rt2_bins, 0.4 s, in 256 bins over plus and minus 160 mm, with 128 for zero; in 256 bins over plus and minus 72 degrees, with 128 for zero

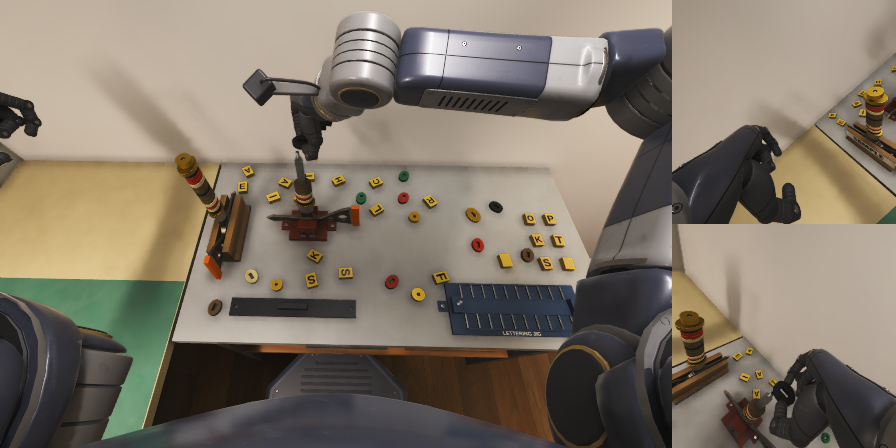R 472 66 1042, -6 17 -98, 94 34 0, 13, tips 17 27 107, 17 65 108, 7 45 63, -10 43 56, -22 42 51. L 419 499 1079, -1 -9 -100, -98 18 0, 26, tips 16 -19 107, 16 -75 108, 6 -44 74, -10 -40 66, -21 -39 59. Base. Head 1 60. Camera 100 3 1413, 50 1 -87, 2 -100 0

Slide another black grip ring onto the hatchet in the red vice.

0 126 136 122 128 128 130 255 128 128 128 128 128 128 128 128 128 128 128 128 128 128 128 128 128 128 128 128 128 188 128 128 128 128 128 128 128 128 128 128 128 128 128 128 128 128 128 128 128 128
